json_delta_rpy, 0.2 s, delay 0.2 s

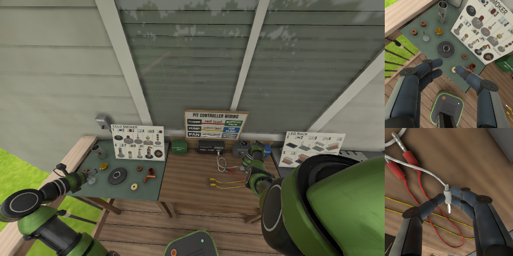R 440 -541 38, 2 -4 -100, 40 -91 4, 9, tips 0 -15 145, 12 11 146, -12 11 146. L 498 368 381, 57 8 -82, 30 -95 12, 23, tips 0 20 145, 12 -20 147, -12 -20 147. Base. Head -17 46. Camera 111 -26 973, 66 -21 -72, -30 -95 0

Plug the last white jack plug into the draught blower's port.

{"right": {"position": {"x": 0.0, "y": 0.0, "z": 0.4}, "grip": 0.00}}
